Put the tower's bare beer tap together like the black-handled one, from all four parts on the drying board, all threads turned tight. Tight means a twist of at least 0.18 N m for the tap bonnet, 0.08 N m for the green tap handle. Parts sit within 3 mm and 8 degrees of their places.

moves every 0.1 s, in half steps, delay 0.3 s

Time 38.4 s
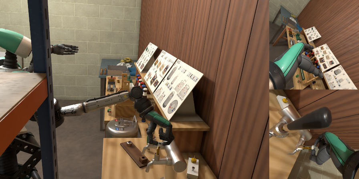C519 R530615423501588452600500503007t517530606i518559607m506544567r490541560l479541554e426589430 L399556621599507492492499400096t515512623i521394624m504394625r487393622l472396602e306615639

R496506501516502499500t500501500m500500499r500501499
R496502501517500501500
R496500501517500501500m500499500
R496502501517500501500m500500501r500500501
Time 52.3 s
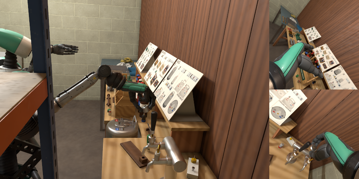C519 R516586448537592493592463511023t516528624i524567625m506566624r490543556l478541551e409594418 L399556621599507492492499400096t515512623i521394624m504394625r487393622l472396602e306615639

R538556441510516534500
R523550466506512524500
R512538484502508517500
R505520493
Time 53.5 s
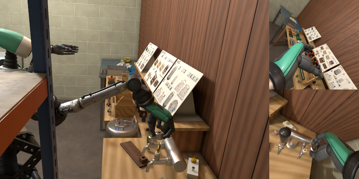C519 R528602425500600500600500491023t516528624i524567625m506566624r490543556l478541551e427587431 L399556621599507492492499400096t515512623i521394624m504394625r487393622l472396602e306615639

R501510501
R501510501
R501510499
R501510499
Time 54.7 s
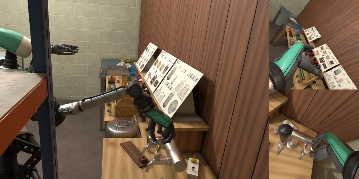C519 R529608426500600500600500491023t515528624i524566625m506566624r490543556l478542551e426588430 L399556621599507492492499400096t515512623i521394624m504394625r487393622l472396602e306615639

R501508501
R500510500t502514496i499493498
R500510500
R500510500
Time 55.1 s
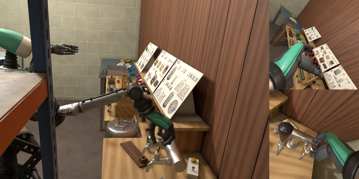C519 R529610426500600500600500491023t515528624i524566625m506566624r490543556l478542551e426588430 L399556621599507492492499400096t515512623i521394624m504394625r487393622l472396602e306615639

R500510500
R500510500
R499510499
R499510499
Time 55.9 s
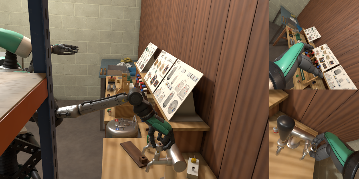C519 R529615426500600500600500491023t516528624i524567625m506566624r490543556l478542551e425589429 L399556621599507492492499400096t515512623i521394624m504394625r487393622l472396602e306615639

R496504501
R497504500
R497506500
R499506499
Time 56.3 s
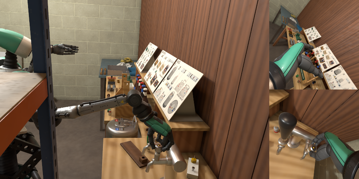C519 R529616426500600500600500491023t516528624i524567625m506566624r490543556l478542551e424589428 L399556621599507492492499400096t515512623i521394624m504394625r487393622l472396602e306615639

R499506499
R500506500
R500506500
R500508500
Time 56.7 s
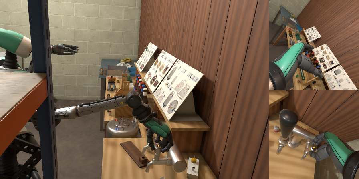C519 R528617426500600500600500491023t516528624i524567625m506566624r490543556l478542551e423589427 L399556621599507492492499400096t515512623i521394624m504394625r487393622l472396602e306615639

R500510500
R499510501
R500514500
R501500499t500513496m500493497
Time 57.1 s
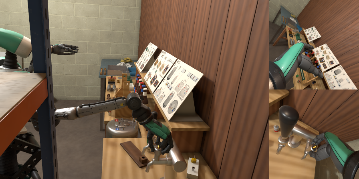C519 R529619426500600500600500491023t516528624i524567625m506566624r490543556l478542551e423589427 L399556621599507492492499400096t515512623i521394624m504394625r487393622l472396602e306615639

hold
R500494500
hold
hold
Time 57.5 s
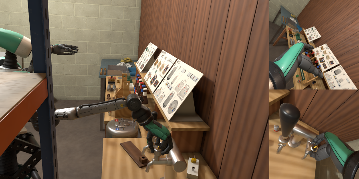C519 R529619426500600500600500491023t516528624i524567625m506566624r490543556l478542551e422589427 L399556621599507492492499400096t515512623i521394624m504394625r487393622l472396602e306615639

hold
hold
R500500500500498500500t500511497i499494498m500495498
R500498500500494500500t500504499i500498499m500498499
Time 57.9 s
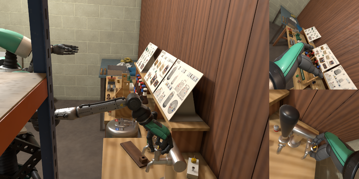C519 R528619426500600500600500491023t516528624i524567625m506566624r490543556l478542551e422589427 L399556621599507492492499400096t515512623i521394624m504394625r487393622l472396602e306615639

R499498499500492500500t500499500i500501500m500501500
R500500500500492500500t500499500i500501500m500501500
R500508500500492500500t500499500i500502500m500502500
R500514503500488500500t500499500i500502500
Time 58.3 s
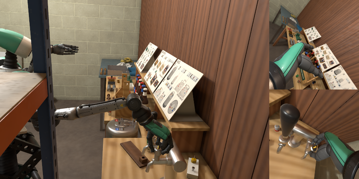C519 R529619426500600500600500494024t516527624i524567625m506566624r490543556l478542551e423589427 L399556621599507492492499400096t515512623i521394624m504394625r487393622l472396602e306615639

R500510500500466500500t500499500
R499504499500444500500t499502500i499498500m500499501r500498510l501497509
R500500500501454499500t499500500i499496500m500497501
R500498500500476500500
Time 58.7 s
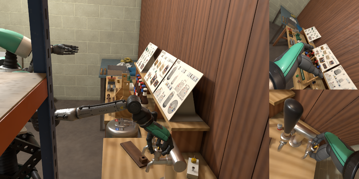C519 R528621426500600500600500503028t516525624i524569625m506568624r490543556l478542551e423589427 L399556621599507492492499400096t515512623i521394624m504394625r487393622l472396602e306615639

R500498500500496500500i500497500m500497500
R500500500500512500500t500505499i500501500m500499499
R499502499500546500500t501511498i500498500m500497499r500500498l500500498
R500500500500580500500t502517496i499495499m500494498r500500497
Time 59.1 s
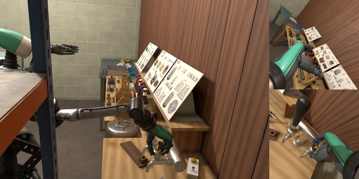C519 R529621426500600500596500529027t515524624i523566625m506566625r490541566l479539560e426589429 L399556621599507492492499400096t515512623i521394624m504394625r487393622l472396602e306615639

R500498503500602500500i499494498r500500497l501500497
R501498504500610500500i499492498m500492498r500500497l501501497
R504498504499612499500t503514497m500492497r500500497
R504498504499612499500r500500497l500500498
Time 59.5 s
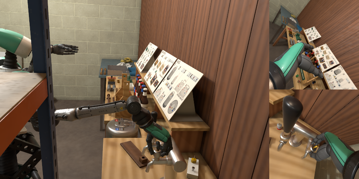C519 R528621426500600500600500499023t514527624i524566625m506565625r490541564l479539558e422589427 L399556621599507492492499400096t515512623i521394624m504394625r487393622l472396602e306615639

R504498504499614499500t504515496r500500497l500500498
R504498504497612500500t504514497i499495499m499494498e578494600
R503498506499580501500t502506499i500498499m500498499r500501500l500501500
R501496504499540501500t501500500i500501500m500501500r500500502l500500501
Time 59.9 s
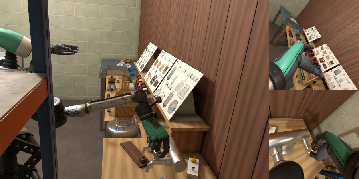C519 R528621426501600501561501421022t513527624i524565625m507564625r490541560l479540555e428589432 L399556621599507492492499400096t515512623i521394624m504394625r487393622l472396602e306615639

R500498503499510501500t500498500i500501500
R500498503499494501500t500497500i500502500m500500499
R500500500500458500500t500497500i500502500m500501499
R500500500500418500500t500497500i500503500m500502500
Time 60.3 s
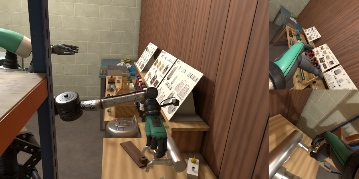C519 R529621426500600501518501402025t513526624i524566625m506567626r490541560l479540555e440588447 L399556621599507492492499400096t515512623i521394624m504394625r487393622l472396602e306615639

R497498500500394500500
R497498500503388500500t501499500m500502500r500500501l501500501
R497498497503386500500r500500502l500500502
R500498497503386500500t501500500
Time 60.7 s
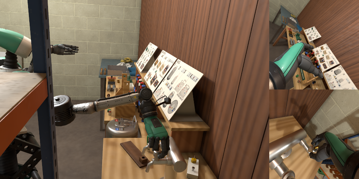C519 R529622427500600500555500416030t513523624i524569625m506569625r490541561l479540555e434589439 L399556621599507492492499400096t515512623i521394624m504394625r487393622l472396602e306615639

R500498497501390499500t501500500i500501500r500500502l500500502
R500498497501396499500t501501500i499500500r500500504l500499503
R500498497503422497500t501505500i500495500m500496500
R500498500503456497500i500495500
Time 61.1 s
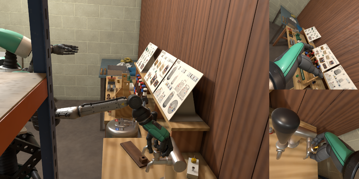C519 R529621427499600500598501483032t514523624i524570625m506570625r490540563l478540557e423589427 L399556621599507492492499400096t515512623i521394624m504394625r487393622l472396602e306615639

R500498500501486499500t501504500i500495500m500496500
R500498500500502500500t500501500i499500500m500501500
R500500500500532500500t500507498i499498499m500498499r500500498l501500499
R500502500500570500500t501513496i499495498m500495498r500500497l501500497
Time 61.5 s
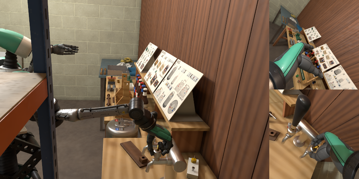C519 R529621426500600500596499529026t515525624i524566625m506567625r490540566l478539559e425589429 L399556621599507492492499400096t515512623i521394624m504394625r487393622l472396602e306615639

R500500500500596500500t502516496i499493498m500494498
R501498501500606500500r500500497l501500497
R503498503499612499500i499492498m500495498r500500497
R503498503499614499500l501501498
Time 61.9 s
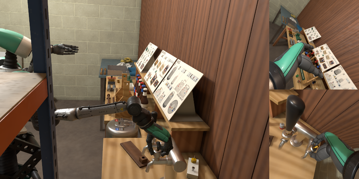C519 R528621426500600500600500506024t514527624i523566625m506566624r490540565l479539558e423589427 L399556621599507492492499400096t515512623i521394624m504394625r487393622l472396602e306615639

R503498503497612500500r499500497l500500498e566506567
R503498503499612501500
R503496503499594501500t502508498i500496499m500497499r500500499l500500499e569492597
R501498504499556501500t501501500i500501500m500499500r501500501l501500501
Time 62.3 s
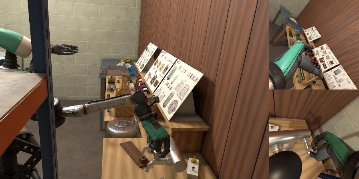C519 R528621426501600501567500426023t513527624i524565625m506565624r491540561l480539555e427589431 L399556621599507492492499400096t515512623i521394624m504394625r487393622l472396602e306615639

R500496503499522501500t501499500i500502500m500501500
R499498501499506501500t501498500i500502500m500501500r500500501
Rt501498500i500502500m500501500
Ri500502500m500501500
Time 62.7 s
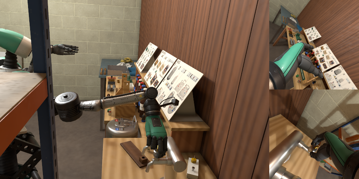C519 R529621426501600501519501402025t512526624i524566625m506567625r491540560l479539554e439589447 L399556621599507492492499400096t515512623i521394624m504394625r487393622l472396602e306615638

R500500503t500499500m500501499
hold
hold
hold
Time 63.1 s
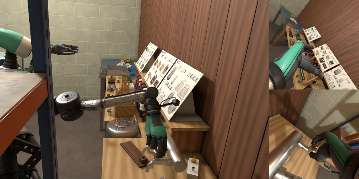C519 R529621426500600500517500402029t513524624i524568625m506569625r491540561l480539555e440588448 L399556621599507492492499400096t515512623i521394624m504394625r487393622l472396602e306615638

hold
R500500500500496500500
R500500500500486500500
R499500499500450500500
R499500499503412500500m500499500
R497500497503392500500
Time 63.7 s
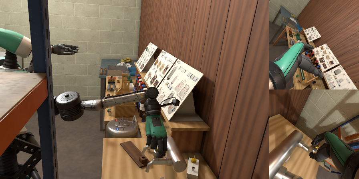C519 R529621427500600500519500402030t513524624i524569625m506570624r491540561l480539555e440589448 L399556621599507492492499400096t515512623i521394624m504394625r487393622l472396602e306615639

R497498497503388500500r500500501l500500501
R499498499501386499500t501499500i500501500m500501501r500500502l500500503
R499498499501388499500r499501503
R500498497501392499500t502499500i500501500m500501501r499500503l500500503
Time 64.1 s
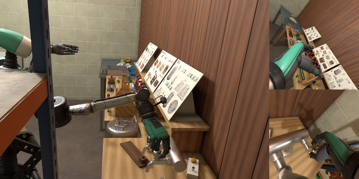C519 R529622427500600500558500419030t513524624i524569625m506569624r491540561l480539555e430590433 L399556621599507492492499400096t515512623i521394624m504394625r487393622l472396602e306615639

R500498497501398499500t501501500i500499500m500499500r499500503l500500503
R501498499503426497500t501505500i500496500m500495500r500500502l500500502
R501498499503464497500
R500498500t500501500i500496500m500496500
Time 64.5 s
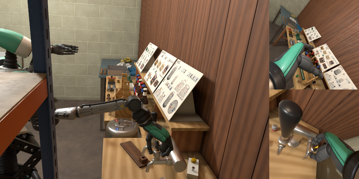C519 R528622426499600499600501495031t514523624i524570625m506570625r490540564l479539558e422589427 L399556621599507492492499400096t515512623i521394624m504394625r487393622l472396602e306615639

R500498500500506500500t500503500i499500500m500500499
R500500500500540500500t501509498i499498499m500498499r500500498l500500498
R500500500500576500500t501515496i499495499m500495498r500500497
R500500503500598500500t502516496i500494499m499494498r500500497l501500497e489502488
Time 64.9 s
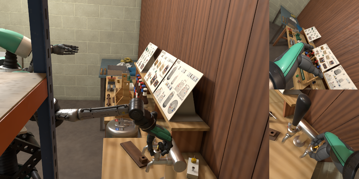C519 R529621426501600500596499529026t515525624i524566625m506566625r490540566l479539560e425589429 L399556621599507492492499400096t515512623i521394624m504394625r487393622l472396602e306615639

R501498504500608500500i499493498m499493498r500500497l501501497
R503498506499612499500i499492498m500492498r500500497
R504498504499614499500r500500497l500500498
R504498504499614499500t504515496i499493498r500500497l500500498e570504571
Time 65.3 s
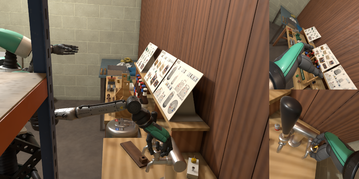C519 R528622426500600500599500484023t514527624i524566625m506566625r490540563l479539558e422589426 L399556621599507492492499400096t515512623i521394624m504394625r487393622l472396602e306615639

R503498506499612501500i499494498m499494497
R503496506499586501500t502507499i500497500m500497499r500500499
R503498506499548501500t501500500i500501500m501500500r500500502l500500501
Rt501499500i500501500m501500500
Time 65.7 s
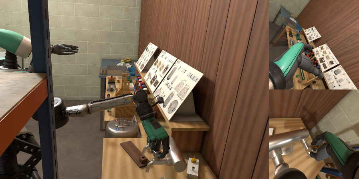C519 R528622426501600501556501417023t513527624i524565625m507565625r490540560l479540554e431590435 L399556621599507492492499400096t515512623i521394624m504394625r487393622l472396602e306615639

R500498503499498501500t501498500i500502500m500501500r500500501
R500500503500466500500t500498500i500502500m499501499
R499500501500424500500t500497500i500503500m500501499
R496500498500398500500i500502500m500500499
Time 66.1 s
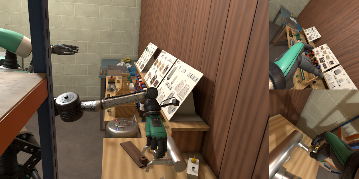C519 R529622426500600501518501402026t513526624i524566625m507567626r490540560l478540555e440589448 L399556621599507492492499400096t515512623i521394624m504394625r487393622l472396602e306614638

R496498498501388501500i500501500
R499498499503386500500
R500498497503386500500t501500500m500501500r500500502l500500502e459500461
R500498497501390499500i500501500l501499502
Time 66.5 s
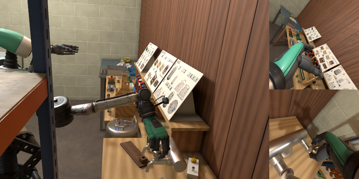C519 R529622427500600500560500420031t513523624i524569625m507569625r490540561l478540555e431590435 L399556621599507492492499400096t515512623i521394624m504394625r487393622l472396602e306615639

R500498497501394499500r500501503l501499503
R500496497503414497500t501505500i500495500m500496500r500500504l500500503
R501498499503450497500i500495500
R500498500501482499500t501505500i500495500m500496500
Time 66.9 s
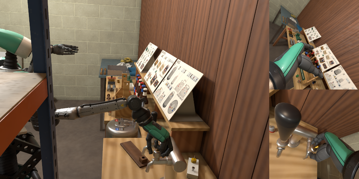C519 R528622426499600500599501488032t514523624i524570625m507570625r490540562l479539556e422589427 L399556621599507492492499400096t515512623i521394624m504394625r487393622l472396602e306615639

R500500500500500500500t501503500i500499500m499500500
R500500500500524500500t501509498i499497499m500498499r500500498l501500499
R500500500500562500500t501515496i499494498m500495498r500500497l501500497
R500500500500592500500t502516496i499494498
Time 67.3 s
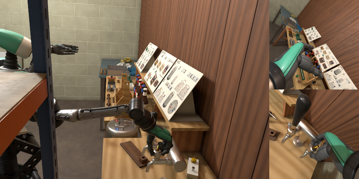C519 R529621426501600500596499529026t515525625i524566625m507566625r491540566l478539559e425589429 L399556621599507492492499400096t515512623i521394624m504394625r487393622l472396602e306615639

R501500501500606500500t503516496i499492498m500493498r500500497l501500497
R503500503500610500500r500500497
R503498503499612499500l500500498
R503498503497612500500m499493498r499500497l500500498e564504561
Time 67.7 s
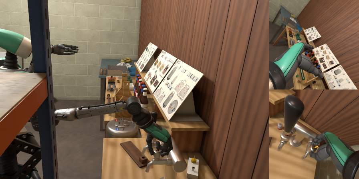C519 R528622426500600500600500500023t514527624i524565625m506566625r491540564l479539557e422589426 L399556621599507492492499400096t515512623i521394624m504394625r487393622l472396602e306615639

R503498503499614501500
R501498504499602501500t503510498i499496499m500496499r500500499e575490600
R498500504499564501500t501503500i500499500m501499500r501500501l500500501
R500498503499528501500t500499500i500501500m501501500
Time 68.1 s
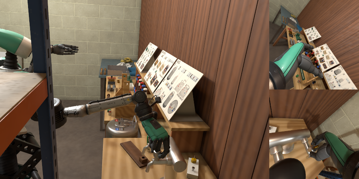C519 R529622426501600501563500422022t513527624i524564625m506565625r490540560l479539554e430590434 L399556621599507492492499400096t515512623i521394624m504394625r487393622l472396602e306615639

R500500503t500498500i500501500m500501499r500500501
Rt500497500i500502500m500501499
Rt500497500i500503500m500501500
Rt500497500i500503500m500502500
